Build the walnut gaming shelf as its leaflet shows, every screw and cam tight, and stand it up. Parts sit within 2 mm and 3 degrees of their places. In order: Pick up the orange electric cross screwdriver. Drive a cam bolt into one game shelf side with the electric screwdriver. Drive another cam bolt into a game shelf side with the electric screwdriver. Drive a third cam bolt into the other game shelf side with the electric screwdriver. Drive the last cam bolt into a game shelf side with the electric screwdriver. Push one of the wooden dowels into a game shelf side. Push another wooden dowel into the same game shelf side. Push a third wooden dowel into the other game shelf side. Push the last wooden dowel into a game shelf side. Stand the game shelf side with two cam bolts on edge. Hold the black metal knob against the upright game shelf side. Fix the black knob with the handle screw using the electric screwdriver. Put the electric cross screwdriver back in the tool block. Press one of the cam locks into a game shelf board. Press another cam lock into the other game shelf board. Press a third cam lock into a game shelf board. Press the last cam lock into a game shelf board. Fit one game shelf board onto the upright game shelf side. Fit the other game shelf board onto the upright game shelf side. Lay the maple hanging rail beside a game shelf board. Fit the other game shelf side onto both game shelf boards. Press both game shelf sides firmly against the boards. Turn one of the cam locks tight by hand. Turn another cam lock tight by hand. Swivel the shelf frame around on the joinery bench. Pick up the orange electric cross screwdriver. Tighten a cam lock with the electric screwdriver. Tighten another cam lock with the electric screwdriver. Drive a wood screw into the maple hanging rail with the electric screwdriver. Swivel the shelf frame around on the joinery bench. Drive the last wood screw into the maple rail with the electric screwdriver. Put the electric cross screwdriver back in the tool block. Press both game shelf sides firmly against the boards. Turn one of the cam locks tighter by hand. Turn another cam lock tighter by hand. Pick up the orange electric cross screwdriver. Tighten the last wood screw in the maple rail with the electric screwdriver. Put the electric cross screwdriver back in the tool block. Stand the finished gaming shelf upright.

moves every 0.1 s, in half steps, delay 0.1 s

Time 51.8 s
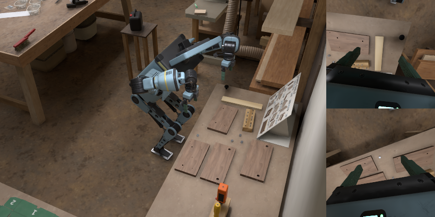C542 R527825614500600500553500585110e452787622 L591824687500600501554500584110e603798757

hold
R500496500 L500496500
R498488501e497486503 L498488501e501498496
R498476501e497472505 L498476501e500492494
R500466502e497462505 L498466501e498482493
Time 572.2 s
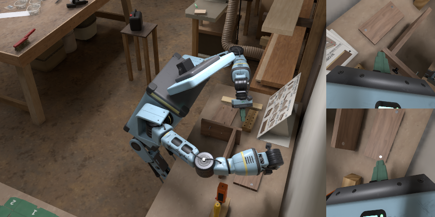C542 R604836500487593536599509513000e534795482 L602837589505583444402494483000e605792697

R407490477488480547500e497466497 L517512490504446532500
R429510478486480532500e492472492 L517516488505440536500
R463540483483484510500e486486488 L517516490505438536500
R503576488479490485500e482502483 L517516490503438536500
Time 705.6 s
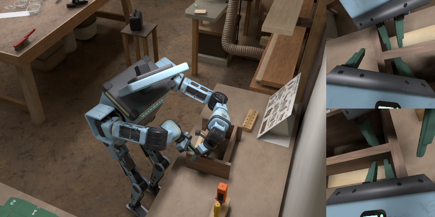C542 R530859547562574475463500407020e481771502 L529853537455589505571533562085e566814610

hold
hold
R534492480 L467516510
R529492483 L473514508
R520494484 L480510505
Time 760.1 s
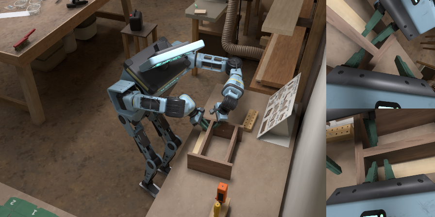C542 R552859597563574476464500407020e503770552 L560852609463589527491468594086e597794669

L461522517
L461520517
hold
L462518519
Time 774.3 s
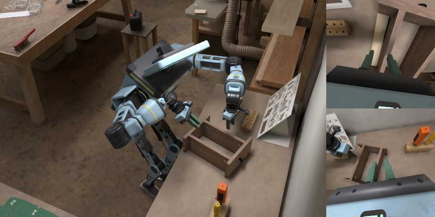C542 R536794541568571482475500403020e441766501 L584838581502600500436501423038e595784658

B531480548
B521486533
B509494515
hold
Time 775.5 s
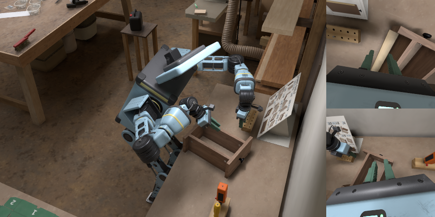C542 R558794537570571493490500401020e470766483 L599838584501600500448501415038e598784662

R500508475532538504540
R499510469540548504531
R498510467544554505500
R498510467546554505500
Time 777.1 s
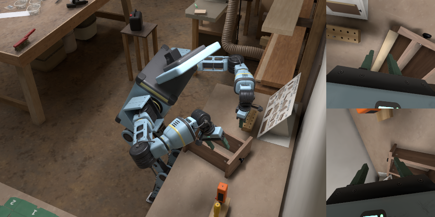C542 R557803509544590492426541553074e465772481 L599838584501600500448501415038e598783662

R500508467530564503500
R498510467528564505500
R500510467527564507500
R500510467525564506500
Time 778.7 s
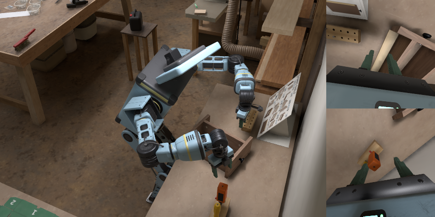C542 R556812480513599496590490541074e474771482 L599838584501600500448501415038e598784662

R499508469508570508500
R499510469508570508500
R499508469506566508500
R499508471506560508500
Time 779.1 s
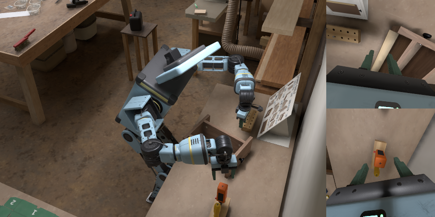C542 R556814474505600497600494495074e477771483 L599838584501600500448501415038e598784662

R499506479504546507500
R499504487503530505500
R501502496502514500500
R500500500
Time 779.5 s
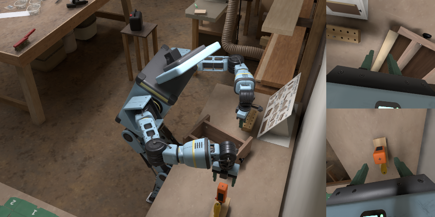C542 R555815469500600500591500459074e481771483 L599838584501600500448501415038e598783662

hold
hold
hold
R500514500500502500492e498500500
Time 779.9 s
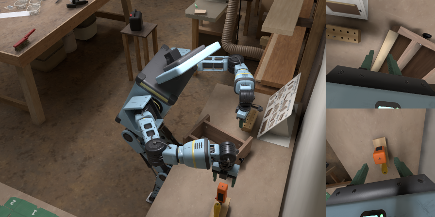C542 R555815469500600500591500459074e481771483 L599838584501600500448501415038e598783662

R498532501e492502498
R498550501500504500500e491512496
R498562501500506500500
R498566500
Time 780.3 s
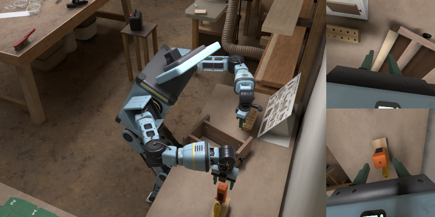C542 R555823469500600500590500457066e480772483 L599838584501600500448501415038e598784662

R500560500
R502552500
R502546500
R500534500
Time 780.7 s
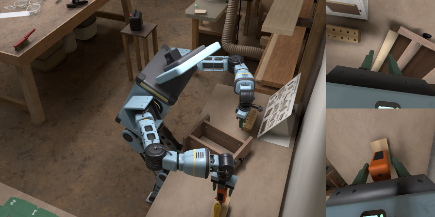C542 R555837469500600500590500456066e479779482 L599838584501600500448501415038e598784662

R500522500
hold
R500502500
R500500500500500500460
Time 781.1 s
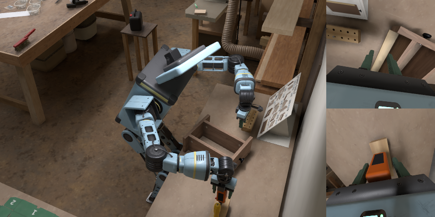C542 R555840469500600500590500456066e479780482 L599838584501600500448501415038e598784662

R500500500500500500460
R500500500500500500460
R500500500500500500460
R500500502500500500490
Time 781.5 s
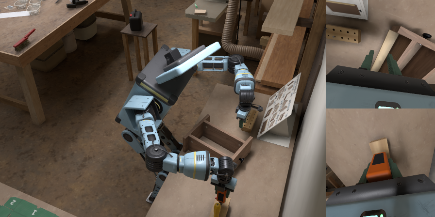C542 R555840469500600500590500456042e479780482 L599838584501600500448501415038e598784662

R498500501500500500490
R498500501500500500490
R500500500
R500500500
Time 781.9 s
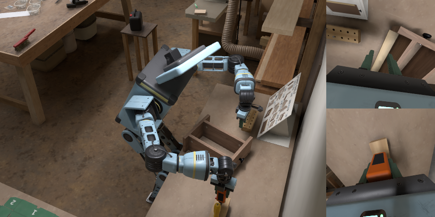C542 R555840469501600500590499456042e479780481 L599838584501600500448501415038e598784662

hold
hold
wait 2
R500482500
R498462500
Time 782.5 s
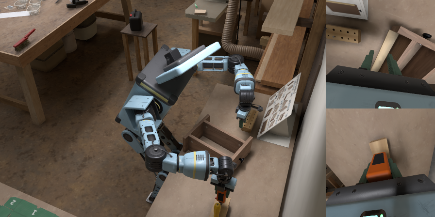C542 R555840469500600500590499456042e479780481 L599838584501600500448501415038e598784662

R500438502
R500422502e500466506
R496420499
R495428495500500502500
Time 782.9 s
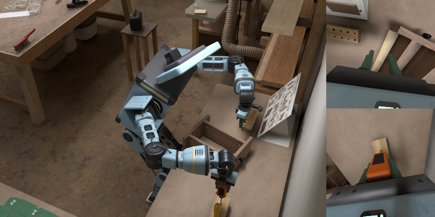C542 R555826469500600500590500456042e479775482 L599838584501600500448501415038e598783662

R496450491
R497464489
R496482493
hold
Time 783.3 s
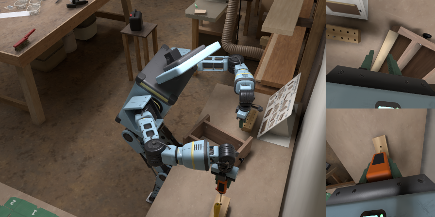C542 R554816467500600500590500456042e479771483 L599838584501600500448501415038e598783662

hold
hold
R505498514512500493500 L501498502500486502500
R509496529526500486500 L501498502497470505500
R514494545543502478500 L503496505494452509500
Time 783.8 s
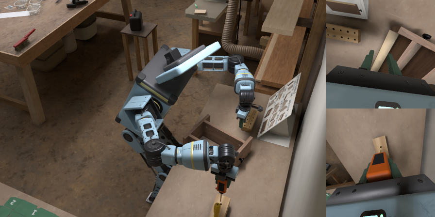C542 R555816469503600506590500456042e478773483 L600838584500600500454500411038e598784662

R518494558555504470500 L505494505493438511500
R519492563560504467500e467532490 L505494505495432511500
R519488563562502466500e467532492 L505494503495430511500
R519484563562502466500e469536492 L505494503495430511500e502500523
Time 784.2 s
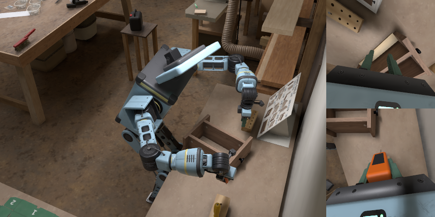C542 R558815480522589539588499453042e473778481 L600837585495600495493495400038e599785665

R519482563562502468500e470540495 L507494506495432513500
R518480560562502468500e474540496 L507492506497432514500
R517482556560504467500e476546496 L507494506499434514500
R512484542548504473500e482546498 L505494503499446512500
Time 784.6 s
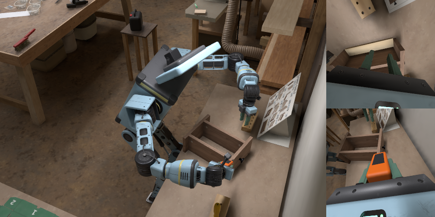C542 R563812494544550575587499450042e466789479 L602835586489599487551494414038e599785671

R507488529535502482500e487542501 L503496503500458510500
R506488526531500485500e493540502 L503496503498464510500
R506490524529500484500e497548503 L503498503497462512500
R505492520524502487500e495550505 L505496505501452515500
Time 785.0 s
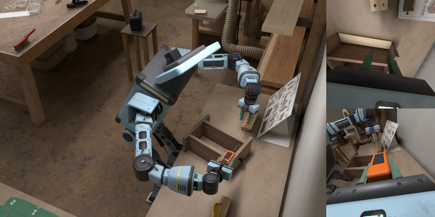C542 R565809500550524583586499448042e465795479 L603835587487598483574498432038e600785673

R504494516519502490500e499548506 L505492505501440519500
R502494509512500493500e501528504 L507490504501434521500
Re500510502 L507494504501434523500
L507494506502434525500
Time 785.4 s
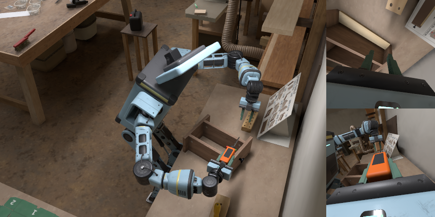C542 R566808504552508585585500448042e464805481 L604833588482595476596512475038e600786678

L505494505504434526500
L507492506504436526500e499496520
L507492506505436528500e498492518
L507492506505436530500e498494516
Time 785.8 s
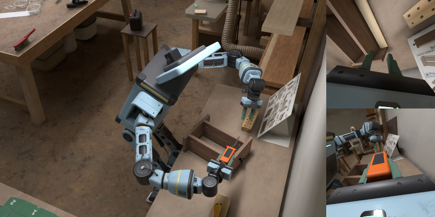C542 R566808504552508585585500448042e464805480 L606832589478593469594528518038e600786681

L507492504505438530500e500502518
L505496505506438532500e500504516
L505492505508438533500
L507488506508440533500
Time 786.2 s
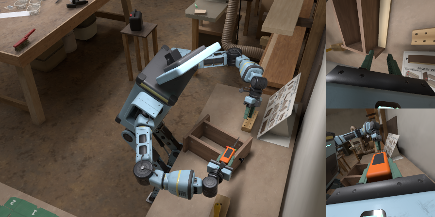C542 R566808504552508585585500448042e464804480 L607830590473588461561547564038e599785686

L507496506510442535500
L507492504510442535500
L507492506511442538500e499496514
L507492506511442540500e499492512
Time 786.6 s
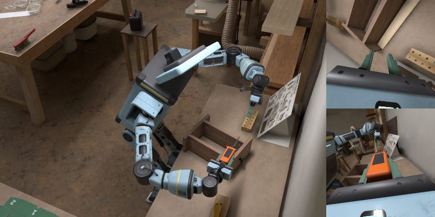C542 R566808504552508585585500448042e464805480 L609828591469584455513551585038e599785689

L507492506513444540500
L507490506513444540500
L505492505513444540500
L505492505514446543500
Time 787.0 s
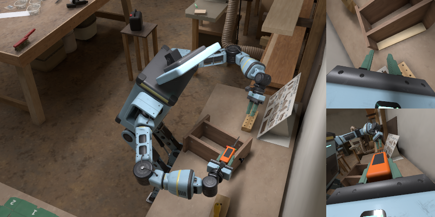C542 R566808504552508585585500448042e464805480 L610827592465579450467540586038e598785691

L507492504514448543500
L509492504512448542500e497492512
L507492506511454538500
L505494503508466527500
